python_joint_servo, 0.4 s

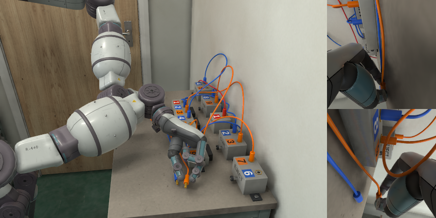R joints 40 33 -30 93 -32 -97 16, 690 -496 888, -26 -85 -46, 94 -33 8, 0, tips 21 43 152, 24 72 154, 9 55 81. L joints 98 0 -128 88 38 -111 77, 658 12 853, 12 88 -47, -99 8 -9, 2, tips 20 -44 152, 24 -76 155, 9 -55 81. Torso joints 525. Camera 537 -1015 1372, 16 87 -47, 98 -19 -2
right.servo_j([0.693, 0.579, -0.529, 1.618, -0.559, -1.688, 0.275])
right.gripper.move(0.000)
right.move_thumb(0.021, 0.043, 0.152)
right.move_index(0.024, 0.072, 0.154)
right.move_middle(0.009, 0.055, 0.081)
left.servo_j([1.704, -0.002, -2.242, 1.534, 0.657, -1.930, 1.348])
left.gripper.move(0.002)
left.move_thumb(0.020, -0.044, 0.152)
left.move_index(0.024, -0.076, 0.155)
left.move_middle(0.009, -0.055, 0.081)
torso.move(0.525)

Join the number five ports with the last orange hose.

right.servo_j([0.695, 0.578, -0.529, 1.617, -0.559, -1.688, 0.275])
right.move_thumb(0.022, 0.047, 0.152)
right.move_index(0.024, 0.069, 0.153)
left.servo_j([1.703, 0.000, -2.242, 1.532, 0.657, -1.924, 1.347])
left.gripper.move(0.000)
left.move_thumb(0.022, -0.045, 0.153)
left.move_index(0.024, -0.073, 0.154)
left.move_middle(0.009, -0.054, 0.093)
